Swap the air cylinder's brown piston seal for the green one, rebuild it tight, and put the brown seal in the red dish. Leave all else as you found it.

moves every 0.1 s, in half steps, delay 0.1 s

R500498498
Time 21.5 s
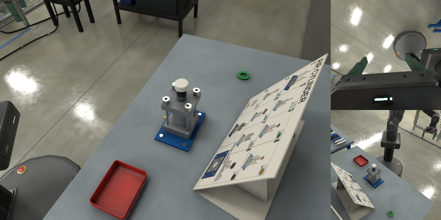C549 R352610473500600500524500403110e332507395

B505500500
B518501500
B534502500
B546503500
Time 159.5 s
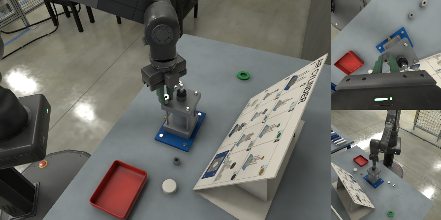C549 R495627368500600500582500558018e417520377

R492466499500508500500
R482474497500524500500
R470496494500544500500
R455514491500568500500
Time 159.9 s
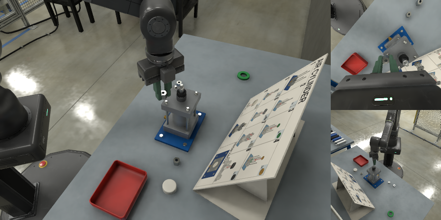C549 R493623368500600500589500546018e414518377

R443526490500588500500
R443538490500600500500
R451548491500606500500
R461558493500608502500
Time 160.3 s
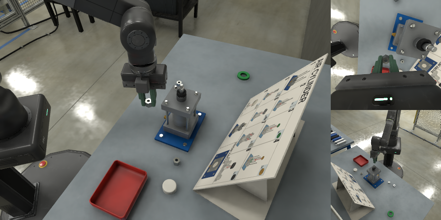C549 R482630366500600500598500479018e409515376

R470566496500608500500
R476572498500608500500
R480572497500606500500
R484566495500598500500
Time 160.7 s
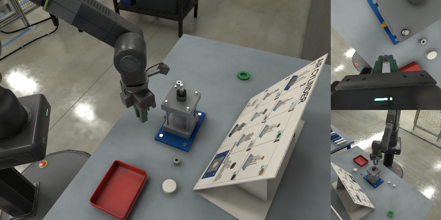C549 R476645365500600500551500414018e413518376

R484560497500586500500
R486552499500560498500
R492546499500534498500
R496540500500516500500
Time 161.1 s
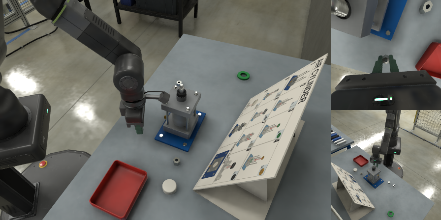C549 R473659364500600500498500400018e421523377

R498536500500506500518
R498520500
hold
hold
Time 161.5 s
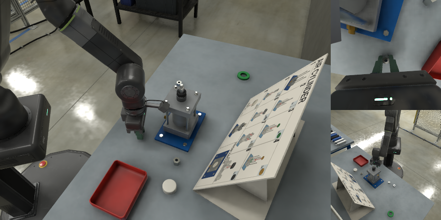C549 R473665364500600500493500400018e427527377

hold
hold
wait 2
R498476500
R502452502
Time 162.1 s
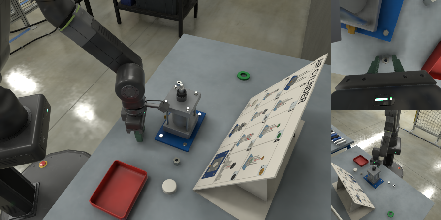C549 R473664364500600500494500400036e427527377

R514430505500494500500
R529418508500488500510
R543412511500482500500
R553412514500478500500
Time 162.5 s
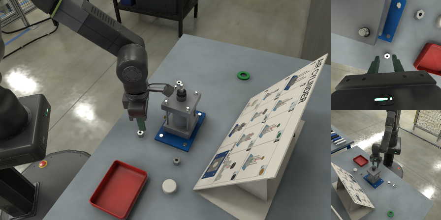C549 R477648365500600500500500400036e418521377

R557412516500476500500
R555410514500478500500
R555412514500478500500
R557416514500478500500
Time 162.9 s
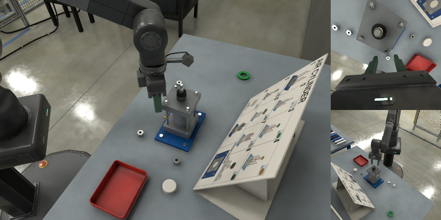C549 R490629369500600500517500401046e414518377

R559430516500480500500
R559448516500482500500
R547480513500486500500
R531512508500490500500
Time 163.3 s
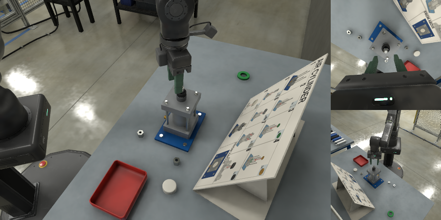C549 R504615372500600500532500405046e417520379

R514538505
R502554502
R498556500
R498546500
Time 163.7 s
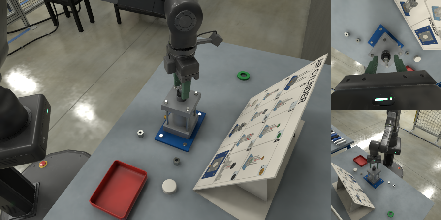C549 R506624373499600500535500406046e423524379

R498524500
hold
R498500500
R498500500500500498472
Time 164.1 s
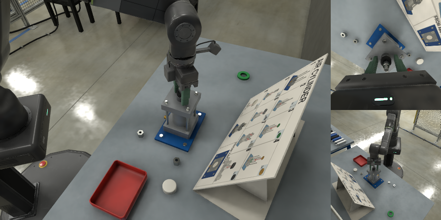C549 R506629373500600500535500406046e425526380

hold
hold
hold
hold
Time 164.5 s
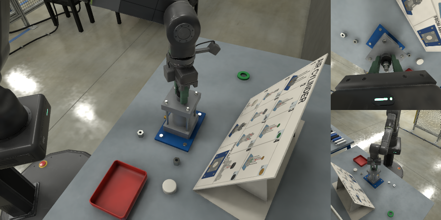C549 R506629373500600500535500406028e425526380

hold
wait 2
R498478500
R498456500
R498440500
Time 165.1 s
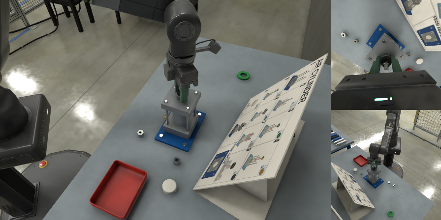C549 R507627373500600500535500406029e425526380

R498436500
R498436500
R498438500
R498440500
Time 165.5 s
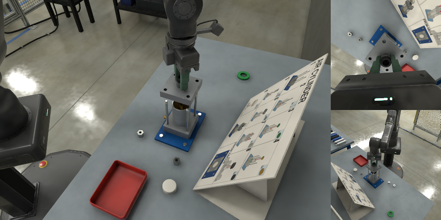C549 R506614373500600500535500406029e420522379

R500442502500498500500
R505446510500494500500
R509456521500490500500
R521480543500478500500
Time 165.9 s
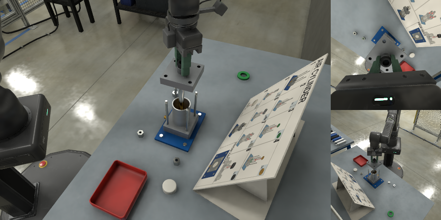C549 R507603374500600500538500407029e418520379

R534508560500468500500
R541534569500460500500
R541550571502454500500
R534566564502452500500
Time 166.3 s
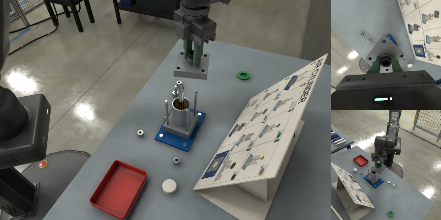C549 R515607387499600500560500420029e424526385

R528578552500452498500
R523586545500454498500
R521590541500454500500
R521592539500454500500
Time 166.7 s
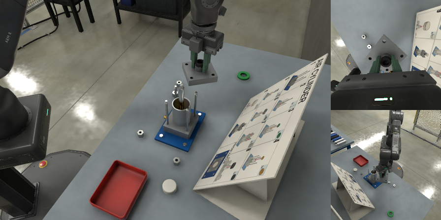C549 R522625399500600500585500447029e433535392

R519590537502456498500
R516584535502460498500
R516574529500464500500
R511560519500476500500
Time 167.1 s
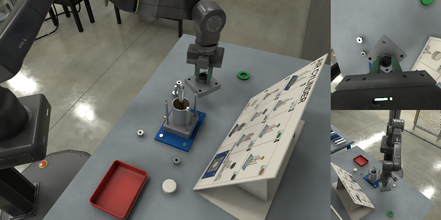C549 R527646407500600500597500477029e442547397

R505546510500486500500
R498536502
R498534500500498498521
R498520500
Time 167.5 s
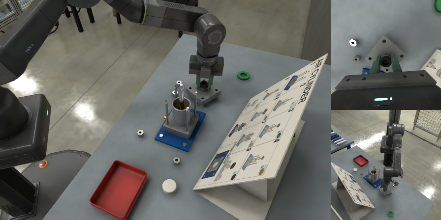C549 R528657409500600500599500487029e446555400

hold
hold
hold
hold
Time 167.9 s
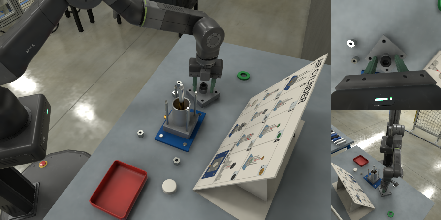C549 R528658409500600500599500487050e447556400

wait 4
R500498498
hold
R498498498
hold
hold
R498476500
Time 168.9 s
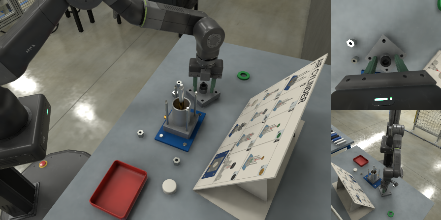C549 R528658409500600500599500487050e447556400

R498454498
R496438496496498498500
R491440493490496497513
R481452481476490494500
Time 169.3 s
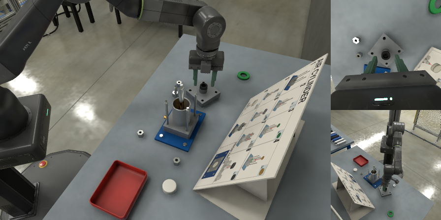C549 R528648408501600498599498488050e444551400

R468470468461482489500
R459484463455480487500
R457492461451480489500
R457496461449480491500
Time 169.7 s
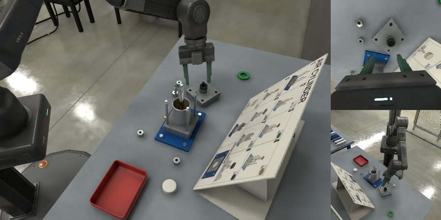C549 R521643402511595470599489502063e436543403

R455494461449480491500
R455492461449480493500
R455492463448482496500
R455490463448484496500
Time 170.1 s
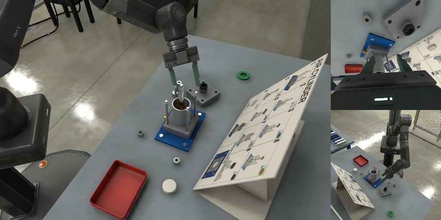C549 R512641393522576439597489522063e431539408

R456490465448486498500
R462490469454490499500
R470492478466492500500
R483494487480496499500
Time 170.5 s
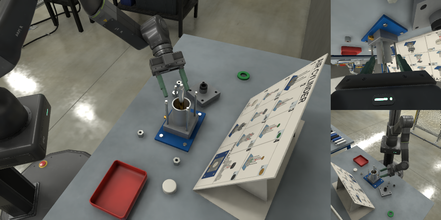C549 R503640387530550419594498534063e430541412

hold
hold
hold
R503508484
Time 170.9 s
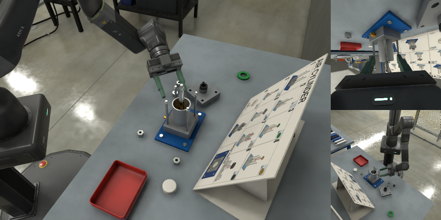C549 R502639386531545416594500535063e431542413

R510516467
R515514457
R517506453
R517500453
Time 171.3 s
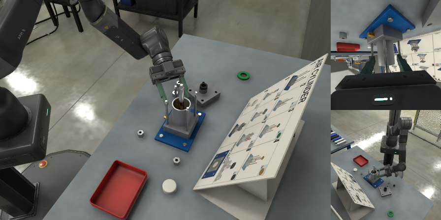C549 R504642379531545416594500535063e434543410

R513498459
R506498476
hold
hold
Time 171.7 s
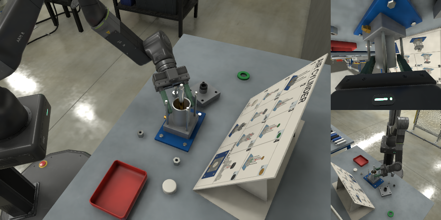C549 R507642371531545416594500535063e436543404

R498498500500500500483
hold
hold
hold
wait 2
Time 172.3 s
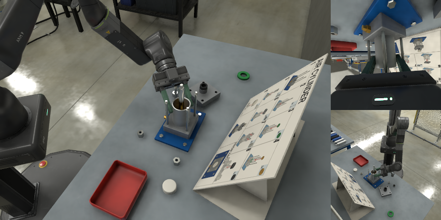C549 R507642372531545416594500535057e436543404

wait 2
R500478500
R500456500
R498438498
R498432498
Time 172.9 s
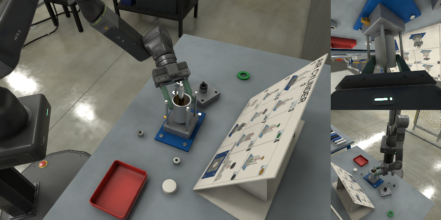C549 R507636372531545417594500535057e434540404

R498428500
R498430500
R498430500
R498430500
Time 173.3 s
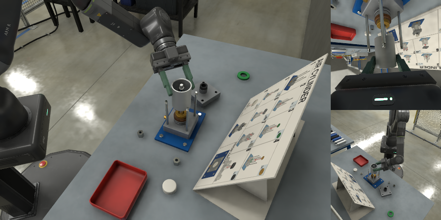C549 R507621371531545417594500535057e427532401

R498430498
R498430498
R500430498
R498432498
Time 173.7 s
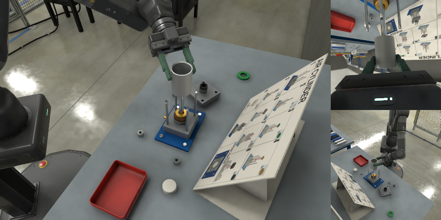C549 R507605371531546417594500535057e420526398

R489444489
R480460477
R465490458
R454518441
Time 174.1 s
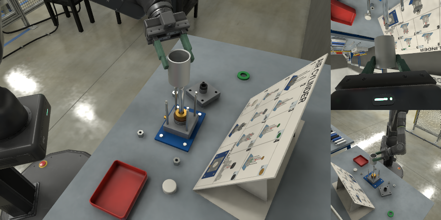C549 R504595368531545417594500535057e414520395

R445534432
R441544430
R445556434
R452568441
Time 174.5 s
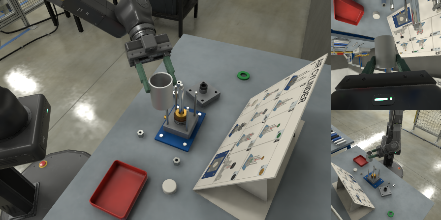C549 R492604353531545416594500535057e409516388

R461582455
R470590468
R481596479
R487598487
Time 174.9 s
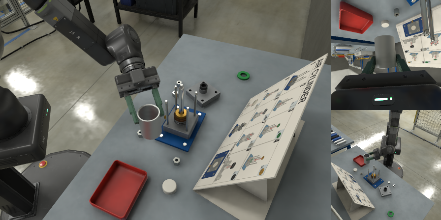C549 R485623344531545416594500535057e416520385

R491594493
R494584494
R494566496
R494550498
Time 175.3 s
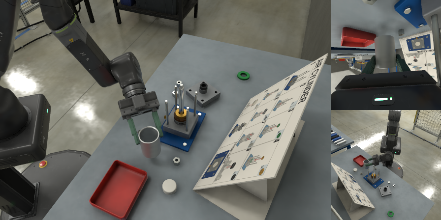C549 R484643342531545416594500535057e431531385

R496540500
R498534500500500500517
R498518500
R498504500
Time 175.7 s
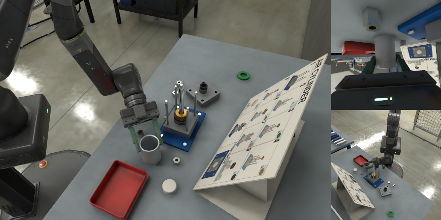C549 R483652342531545416594500535057e438539386

hold
hold
hold
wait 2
R493486515
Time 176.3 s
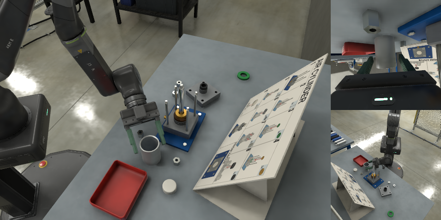C549 R483652342531545416594500535074e438539386

R488472533
R484466553
R486466567500500500475
R497476580
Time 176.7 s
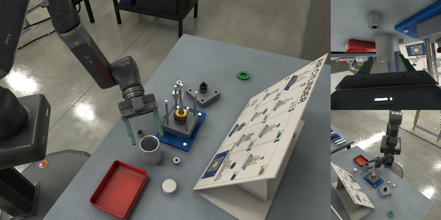C549 R481647349531545416594500535074e433535391

R508490592
R515498597
R515500597
R514500595
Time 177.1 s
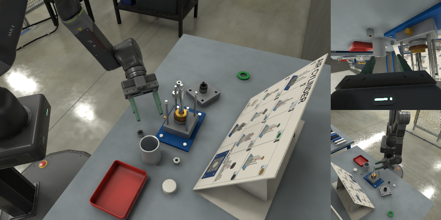C549 R483644369531545416594500535051e428536405

R518500587
R532500562
R546502533
R560506500
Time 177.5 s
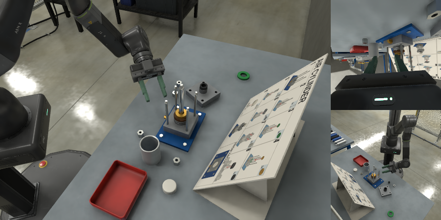C549 R488644387531545416594500535049e427540417

R565506476
R554504462
R537502457
R525500454
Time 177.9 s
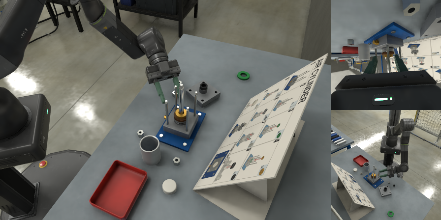C549 R501646384531545416594500534049e434546413

R519498451
R517498455
R513500461
R506500478
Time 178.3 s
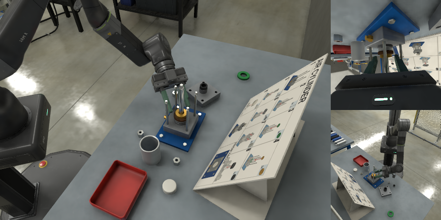C549 R506646374531545416594500535049e437546407

hold
hold
R498498500500500500477
hold
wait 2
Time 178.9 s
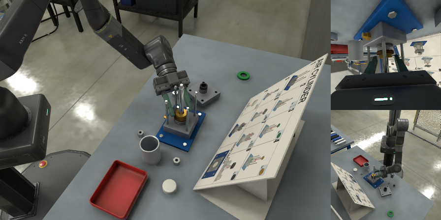C549 R507646371531545416594500535049e438546405

hold
hold
hold
hold
R498476498
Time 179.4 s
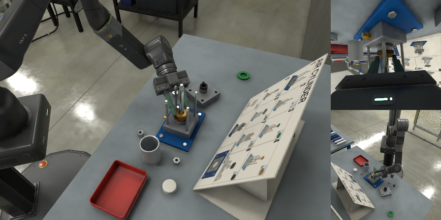C549 R507646371531545416594500535036e438546405

R498452498
R498436498
R498430500
R498428500
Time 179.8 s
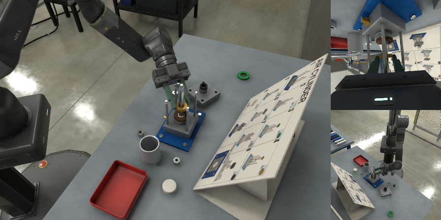C549 R507636371531546417594500535036e434541403

R498428500
R500428500
R500428498
R498428498
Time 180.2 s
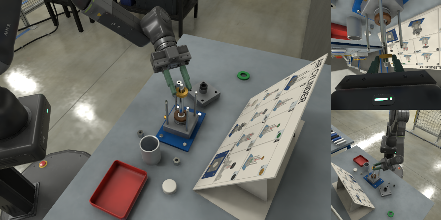C549 R507620371531546416594500535036e427532401

R496432500
R490446503
R482466505
R469502510
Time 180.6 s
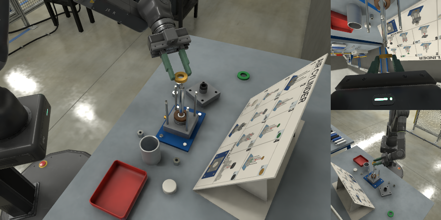C549 R506607372531546417594500535036e420526398

R457538513
R453570515
R453588515
R455596513
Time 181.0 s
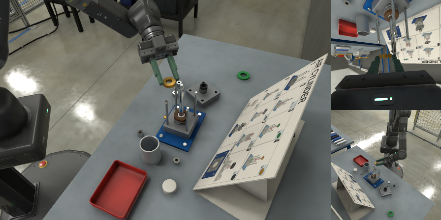C549 R497618375531545416594500535036e419526401

R457596513
R459596513
R459596513
R461592511
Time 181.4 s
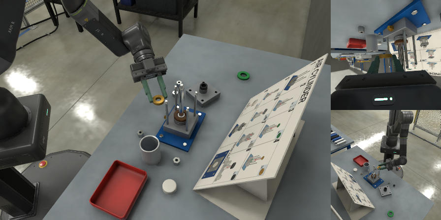C549 R488639378531545416594500535036e425534409

R467584510
R476568508
R486552503
R494542498
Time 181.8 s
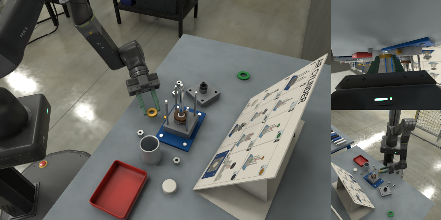C549 R482657380531545416594500535036e432545416

R498534498502500500521
R498520500
hold
hold
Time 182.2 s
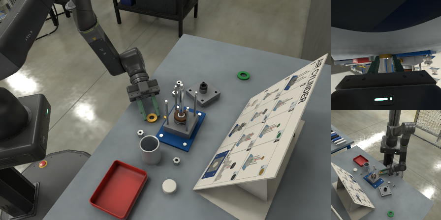C549 R482663380531546417594500535046e435551418

hold
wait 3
R500478500
R500458504
R506452524
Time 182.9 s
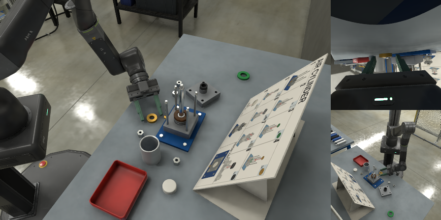C549 R482661380531546417594500535057e434549418

R513456545
R522462559
R532468556
R544476529
